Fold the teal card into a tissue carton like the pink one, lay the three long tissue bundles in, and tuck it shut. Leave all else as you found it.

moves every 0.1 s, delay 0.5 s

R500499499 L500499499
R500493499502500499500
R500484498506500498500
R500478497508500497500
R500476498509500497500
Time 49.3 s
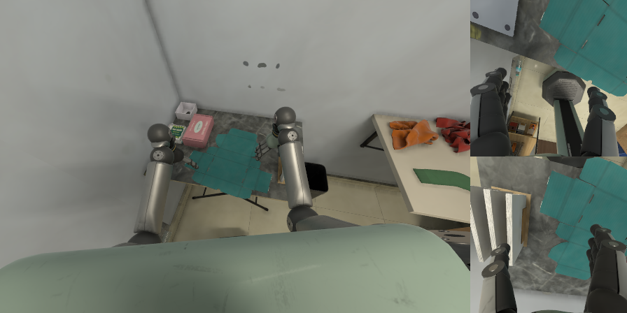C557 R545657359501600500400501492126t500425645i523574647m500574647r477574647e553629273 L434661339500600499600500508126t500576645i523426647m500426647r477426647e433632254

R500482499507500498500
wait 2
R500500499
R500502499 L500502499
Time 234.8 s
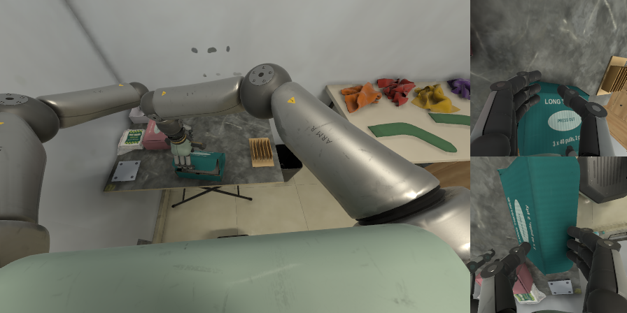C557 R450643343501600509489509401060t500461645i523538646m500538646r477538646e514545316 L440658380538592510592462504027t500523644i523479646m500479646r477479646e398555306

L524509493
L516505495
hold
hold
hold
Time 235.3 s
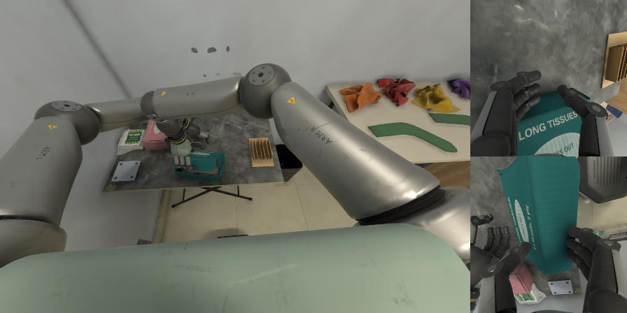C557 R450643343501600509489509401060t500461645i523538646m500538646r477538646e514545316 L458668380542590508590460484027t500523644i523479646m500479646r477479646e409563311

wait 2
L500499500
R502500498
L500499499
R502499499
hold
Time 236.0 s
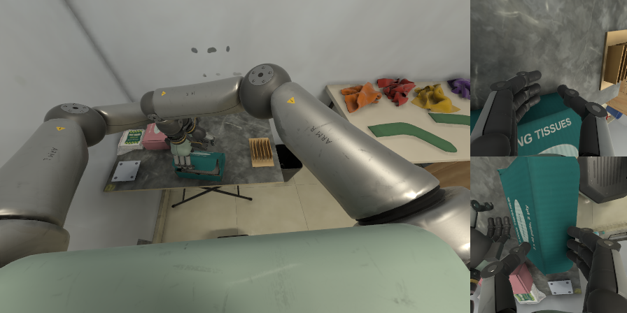C557 R449643343501600509489509401060t500461645i523538646m500538646r477538646e514545316 L462670380542590508590460485027t500523644i523479646m500479646r477479646e410564311

hold
L501498495
L501498491
R501500500502500500500 L500498489
R501501501505500500500 L500498490
R502503501506500500500 L500499493
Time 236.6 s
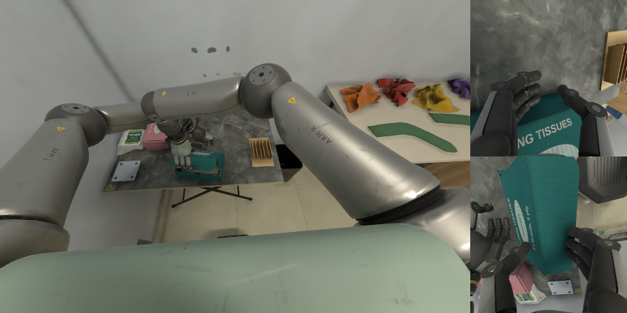C557 R450643343501600509489509401060t500461645i523538646m500538646r477538646e514545316 L462670380542590508590460485027t500523644i523479646m500479646r477479646e410564311

R502504501507500499500
R502505501507500499500
R501507502507500499500
R502508502507500499500
R502507502507500500500
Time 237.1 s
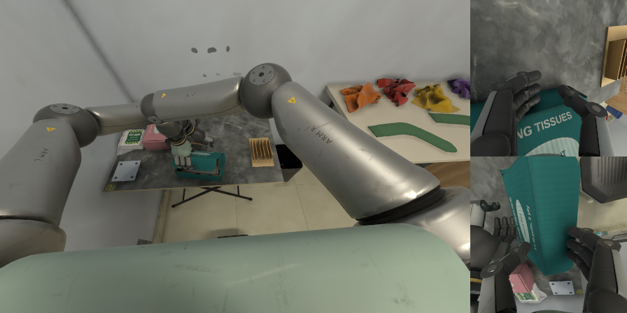C557 R450644344502599515489515402060t500461645i523539646m500538646r477538646e515545317 L462670376542590508590460485027t500523644i523479646m500479646r477479646e406563310

R502506503507500500500
R502505504506500499500
R501503503504500499500
R501501501i500499500
Rr500500501
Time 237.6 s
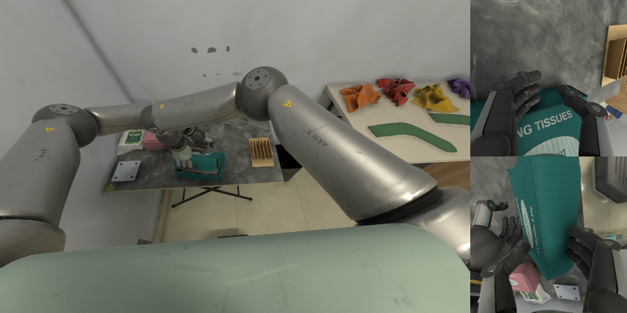C557 R450648346503596527489528405060t500461645i523539646m500538646r477538646e513547316 L462670376542590508590460485027t500523644i523479646m500479646r477479646e406563310

hold
R502500500501500500500m500499501
R502503500503500500500e499507500
R502506501505500500500r500499500e498513500
R502509501505500499500
R501509502506500499500m500499500
R501509503506500499500r500499500e495513496 L501498499
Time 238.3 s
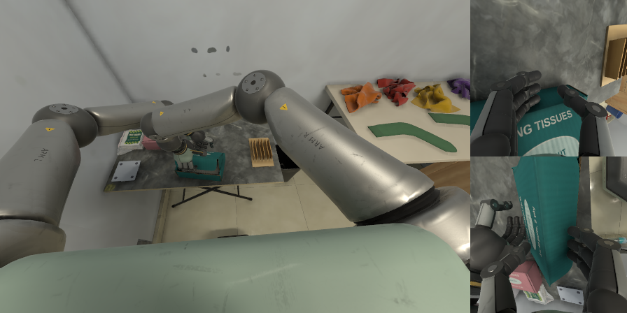C557 R450649347504595532489532406060t500461645i523538646m500538646r477539647e512547315 L462670376542590508590460484027t500523644i523479646m500479646r477479646e406563310

R502509503506500500500e498518498
R502507503e500513499
Ri500498501e499506499 Lr500500501
R502500501
hold
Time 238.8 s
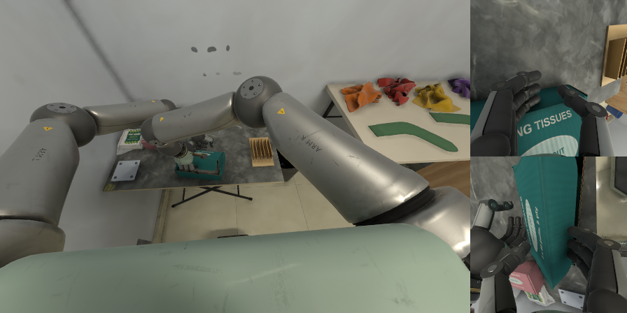C557 R450652348504592540490540409060t500461645i523538646m500538647r477538647e511552314 L462669376542590508590460484027t500523644i523479646m500479646r477479646e406562310

Rm500499499 Lr500501500
R502502501498500500500i500499500r500499500
R502503501496500500500 Lr500502499
R501504501494500501500m500499500
R501505501493500501500
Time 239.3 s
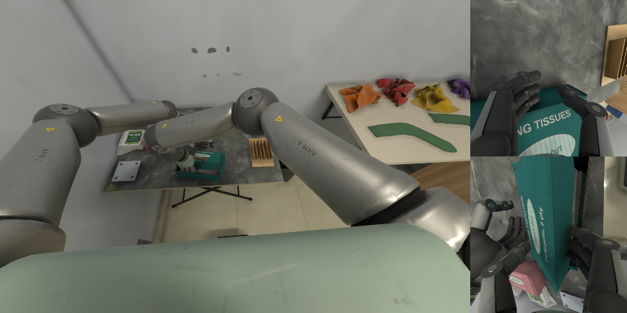C557 R450655349504590543490543410060t500461645i523538647m500538647r477538647e511556314 L462670376542590508590460484027t500523644i523479646m500479646r477478647e406563310

R501505501493500501500i500499499
R502505501493500501500
R502505500493500501500
R502506499493500501500
R501506497493500501500
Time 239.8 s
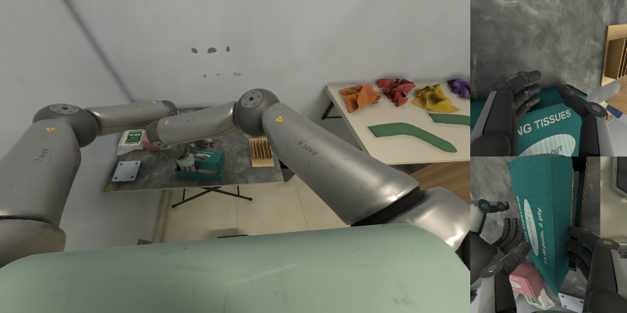C557 R450658349504594533490534406059t500461645i523538647m500538646r477538647e512557314 L462670376542590508590460484027t500523644i523479646m500479646r477479647e406563310

R501506496492500501500r500498499
R501506496492500501500m500499500
R501505497492500501500t500501501m500499501
R501505498491500502500i500498501e497511496
R501505498491500502500e496516495
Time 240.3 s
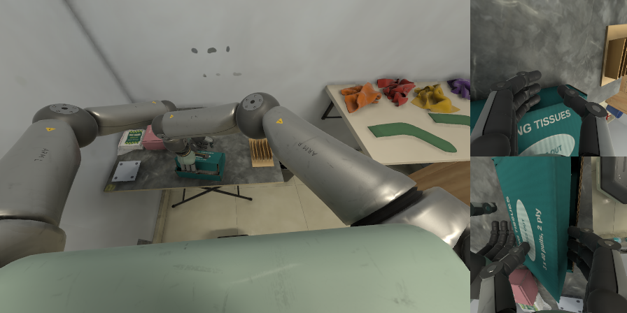C557 R450660348503597523489523403061t500460644i523538646m500538646r477539647e512559314 L462670376542590508590460484027t500523644i523479646m500479646r477479647e406563310

R501504498493500501500t500501501m500497500e494518493
R501503498495500500500t500501501e494517491
R502503498e496514493
R502503497497500501500r500497500e497507497
Ri500497499m500497499
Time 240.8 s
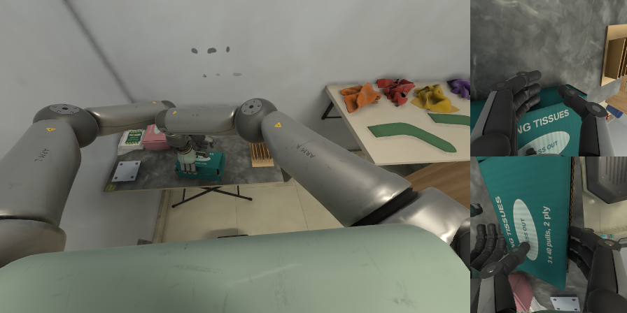C557 R450662347501600509489509401061t500460645i523539647m500539647r477538646e512563313 L462670376542590508590460484027t500523644i523479646m500479646r477479647e406563310

Rm500498499 Lr500501499
R502501498499500500500t500500501i500500499m500500499r500500501 L501499499
R502497497502500500500m500501499 L500496504
R502490496506500500500t500499500i500501499r500501500 L498492509
R502485496508500499500i500502500m500502500r500502500 L490485510
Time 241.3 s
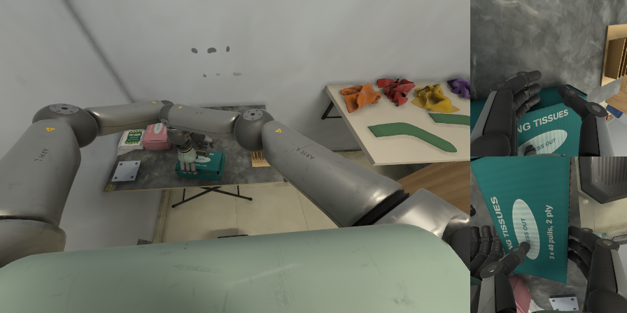C557 R450662347501600506489506401061t500460645i523538647m500538647r477538646e511567312 L462670376542590508590460484027t500523644i523479646m500479646r477479647e406563310

R502484496509500499500 L479478507501500500500r500500501
R506484502510500499500 L469473506
R510484511510500499500 L465471504501500501500
R513486516509500499500 L462473497502499504500
R513489515508500499500 L461477488504498506500
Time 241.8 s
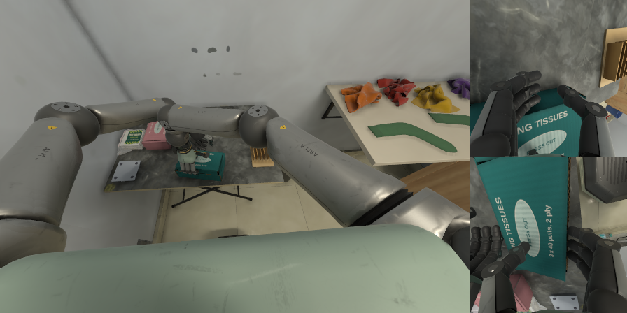C557 R450658345502599516489516402062t500459645i523539646m500539646r477539647e514566314 L458666379542590508590460484027t500523644i523479646m500479646r477480646e407561310

R510499508506500499500 L460484475508497510500r500499500
R504509500 L462491464510496513500
R501514496 L463494459511495515500
R501514496 L464494458511495515500
R502513497 L466496459511496515500
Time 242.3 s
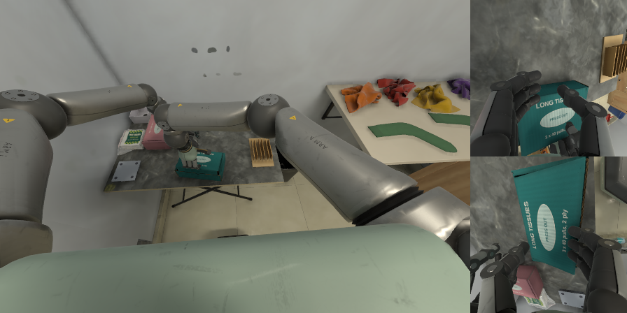C557 R455652352504595531489532406063t500458645i523539646m500540646r477540647e520561318 L440653379537592512592465484027t500523644i523479646m500479646r477480647e394550304

R502513497 L467496461511495514500
R501513497 L472497468509496512500
R501513497r500502500 L479497475506497509500e485506477
R501508498i500501501 L489498486503498505500e492506488
Rr500503500 Le497505497
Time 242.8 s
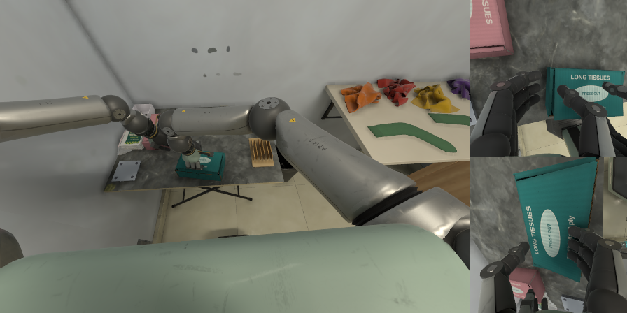C557 R456658352504594533489533406063t500458645i523539646m500539646r477539647e520565318 L419650359510594533599493488027t500523644i523479646m500479646r477479647e372544284

Ri500502501m500502501
Ri500503500r500503500
Rr500503500
Rr500503500
R501496499t500497499i500506500m500504500r500506500 Lt500503500i500496500m500496500r500496499
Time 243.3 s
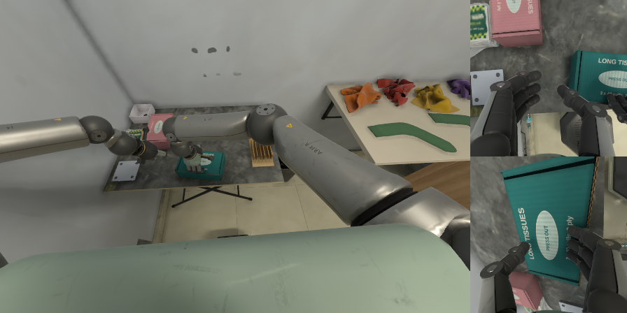C557 R456663351504594533489533406063t500458645i523539647m500539646r477539646e520568317 L409649348496590543599508493027t500523644i523479646m500479646r477479647e365546273

R501486499t500494499i500510500m500509500r500510500 Lt500507500i500492500m500492500r500493499
R503475498t500491500i500510500m500511500r500510500 Lt500510500i500489500m500489500r500490500
R507468495501499500500t500489500i500510500m500511500r500509500e508479508 Lt500512500i500488500m500488500r500488500
R515469489500496500500i500506500e515470512 Lt500513500i500488500m500488500r500488500
R528475482499492500500t500494500e528461516 Lt500513500i500488500m500488500r500488500
R539481475498489500500m500501500e534456515 Li500491500m500491500r500491500
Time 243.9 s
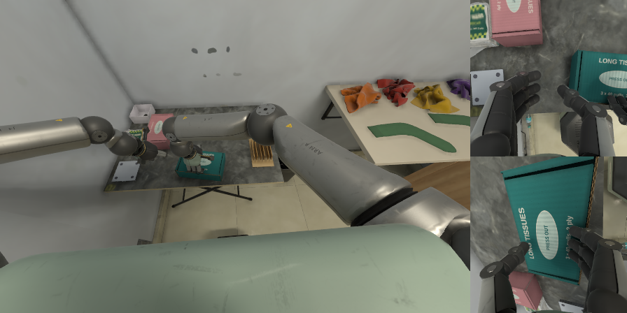C557 R456659351504594533489533406071t500456645i523545647m500544647r477546646e520567317 L410649348496590542599508493034t500527645i523475647m500475646r477475646e365546273

R546482470497488500500e538458512 Li500494500
R548482468497487499500
R547482469497487500500
R542483472498489500500
R533487477498491500500
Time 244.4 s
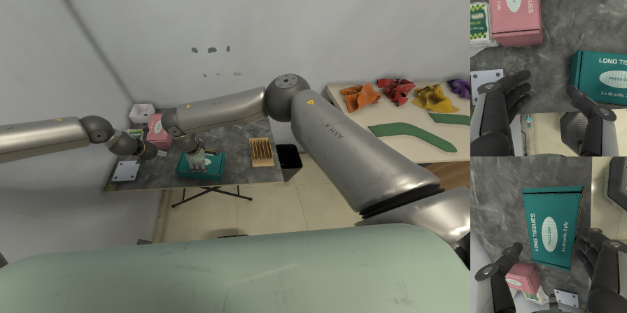C557 R466646344500594533499533406089t500446645i523553647m500553647r477553646e532549324 L410649348496590542599508493064t500541645i523460647m500460647r477460646e365546272

R522491485499494499500
R510496493499497499500
hold
hold
hold
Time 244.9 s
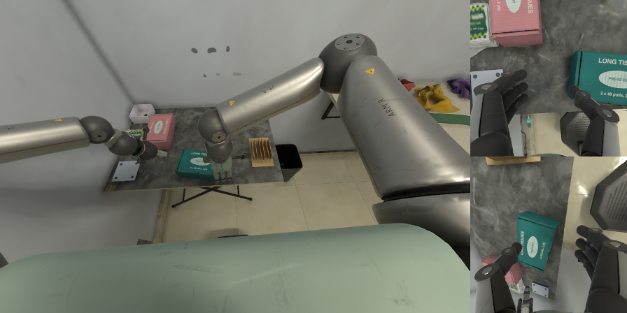C557 R489637328493596529521529407089t500446645i523553647m500553647r477553646e555537328 L409649348496590542599508493069t500544645i523457647m500458646r477458646e364546273

hold
hold
hold
hold
hold
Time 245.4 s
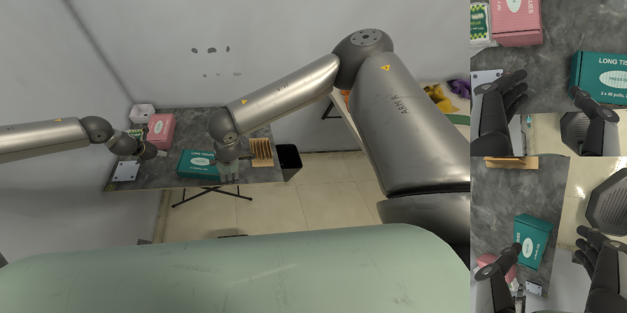C557 R491637327494596528523529407089t500446645i523553647m500553647r477553646e557536328 L409649348496590542599508493069t500544645i523457647m500458646r477458646e365546272

hold
hold
hold
hold
hold
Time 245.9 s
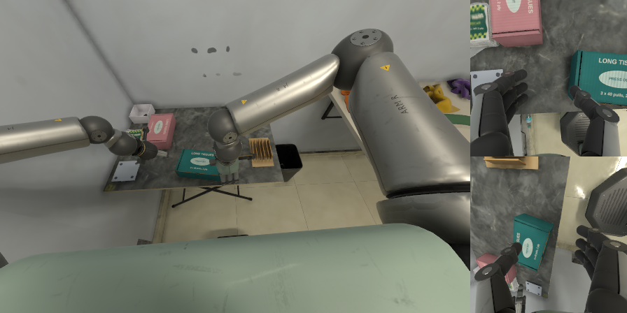C557 R491637327494596528523528407089t500446645i523553647m500553647r477553646e557536328 L409649348496590542599508493069t500544645i523457647m500458646r477458646e364546272

hold
hold
hold
hold
hold
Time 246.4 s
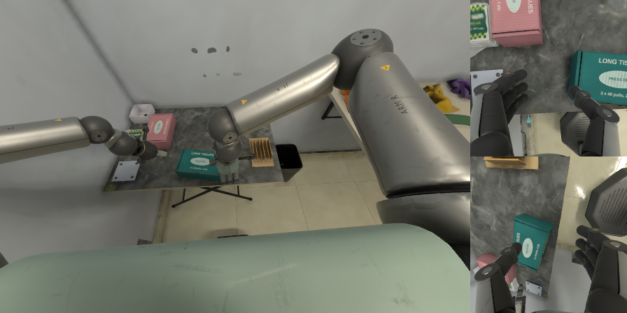C557 R491637327494596528523528407089t500446645i523553647m500553647r477553646e557536328 L409649348496590542599508493069t500544645i523457647m500458646r477458646e364546272

done
